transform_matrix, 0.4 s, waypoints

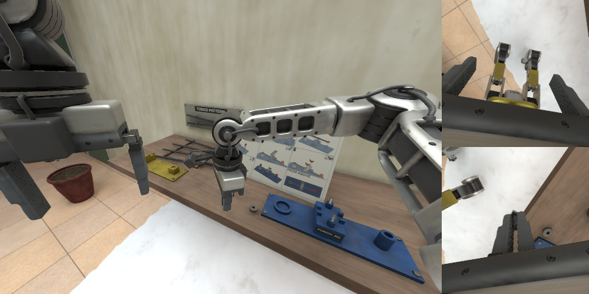R 397 -150 951, 0 0 -100, 99 -12 0, 8. L 334 73 1109, 0 0 -100, 0 -100 0, 110. Base. Camera 126 -33 1254, 85 -32 -42, -35 -94 0
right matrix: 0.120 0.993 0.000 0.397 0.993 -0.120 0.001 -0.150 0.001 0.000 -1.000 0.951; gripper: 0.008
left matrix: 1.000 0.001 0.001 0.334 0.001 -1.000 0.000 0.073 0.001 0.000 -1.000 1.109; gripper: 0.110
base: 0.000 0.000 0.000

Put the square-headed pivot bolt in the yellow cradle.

right matrix: 0.120 0.993 0.001 0.397 0.993 -0.120 0.001 -0.149 0.001 0.001 -1.000 0.951; gripper: 0.000
left matrix: 1.000 0.000 0.000 0.333 0.000 -1.000 -0.001 0.075 0.000 0.001 -1.000 1.109
base: 0.084 0.010 0.235
